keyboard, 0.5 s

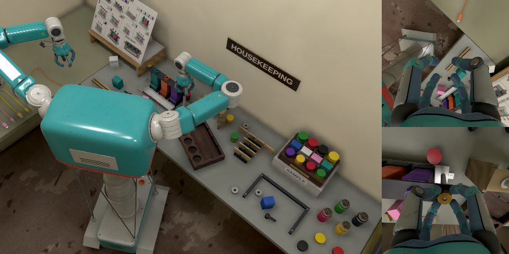R 26 1403 1176, 6 100 1, 18 0 -98, 26, tips 0 -19 123, 19 0 123, 0 20 123, -21 0 123. L -560 1275 1230, 1 100 -1, -67 1 75, 35, tips 0 24 123, 24 0 123, 0 -24 123, -24 0 123. Base. Camera 1545, 3 83 56, 100 -4 0

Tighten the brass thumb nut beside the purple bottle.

R> a1 q8 x21 thumb 0 19 -9 index -23 0 -15 middle 0 -22 -14 ring 23 0 -14 L> x1
